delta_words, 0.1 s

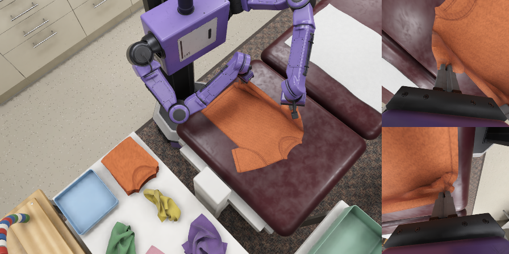R 218 1195 765, 22 95 20, -68 0 73, 4. L 414 1142 587, 29 95 10, -93 25 25, 4. Base. Camera 2024, -3 92 40, 100 4 0

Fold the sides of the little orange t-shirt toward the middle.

R left 14 up 3 near 15 tipaway 3 tipright 3 close 4 L left 33 up 4 near 32 tipaway 1 tipright 4 open 1 B500500500
